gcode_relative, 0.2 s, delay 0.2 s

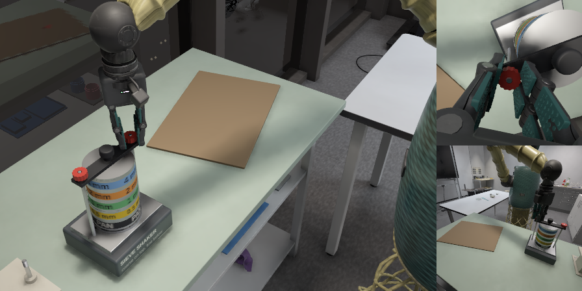R 726 136 249, 0 0 -100, 78 63 0, 24. Base. Camera 274 795 860, 28 -72 -64, -93 -37 1

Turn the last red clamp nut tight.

G91 G1 X0.0 Y0.0 Z0.0 A0.0 B0.0 C0.0 S40.4
